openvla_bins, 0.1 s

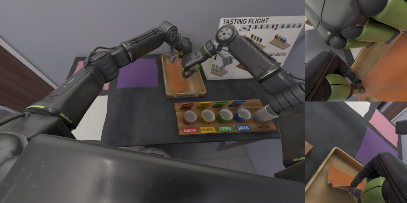R 172 -129 591, 0 49 87, -100 4 -2, 0, tips 15 41 122, 17 54 124, 7 45 63, -10 43 56, -22 42 51. L 161 -259 666, -2 5 100, -100 4 -2, 0, tips 15 -42 126, 17 -55 126, 7 -45 63, -10 -43 56, -22 -42 50. Base. Head 10 60. Camera 539, 0 -50 -87

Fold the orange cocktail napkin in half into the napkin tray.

131 129 131 128 128 128 0 128 128 128 128 128 128 128 128 128 128 128 128 128 128 128 132 129 131 128 128 128 0 128 128 128 128 128 128 128 128 128 128 128 128 128 128 128 128 128 128 128 128
